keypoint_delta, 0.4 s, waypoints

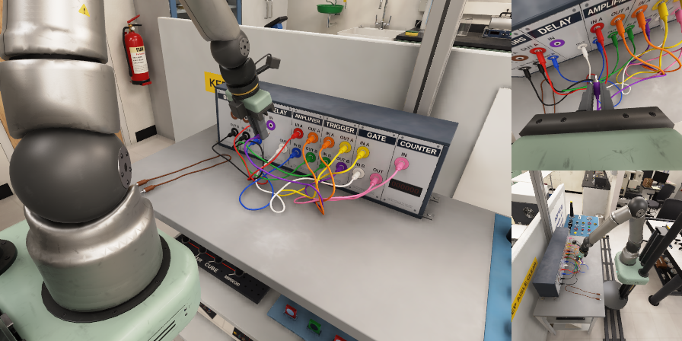R 15 321 692, 29 93 23, 63 0 -77, 12. Base. Camera 1306, 0 53 85, 100 -1 0

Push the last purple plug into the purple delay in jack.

R511510574489499504481499529 B500500500
